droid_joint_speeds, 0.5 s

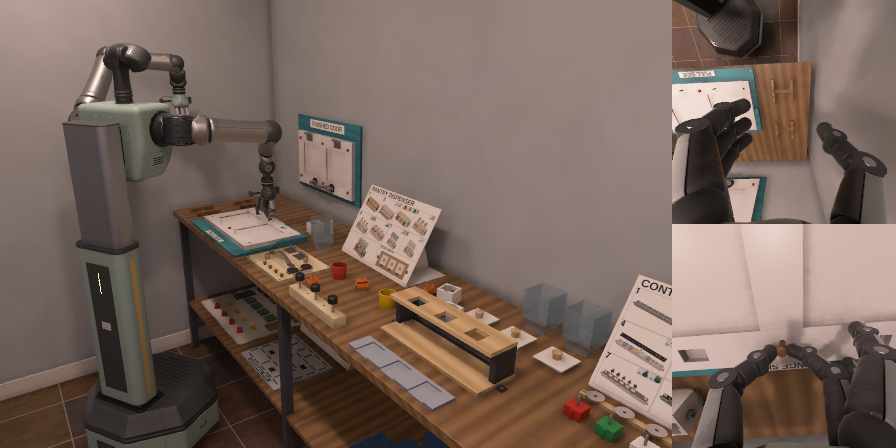R joints 85 40 -111 82 -66 0 75, 567 -283 879, 0 1 -100, 53 85 1, 9, tips 0 -16 144, 23 78 145, 0 10 146, -23 78 145. L joints 140 19 -133 83 -76 49 13, 577 191 1272, -1 0 -100, 63 77 -1, 76, tips 0 48 145, 23 -46 147, 0 -46 146, -23 -46 147. Torso joints 825. Base. Camera -1406 -1533 1619, 86 39 -32, 42 -91 0

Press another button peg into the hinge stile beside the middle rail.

[-0.01, 0.00, 0.00, -0.01, 0.01, 0.00, 0.00, 1.00, 0.000, 0.000, 0.000, 0.000, 0.000, 0.000, 0.000, 0.000, 0.000, 0.000, 0.000, 0.000, 0.00, 0.00, 0.00, 0.00, 0.00, 0.00, 0.00, 0.39, 0.000, 0.000, 0.000, 0.000, 0.000, 0.000, 0.000, 0.000, 0.000, 0.000, 0.000, 0.000, 0.000, 0.000, 0.000, 0.000]
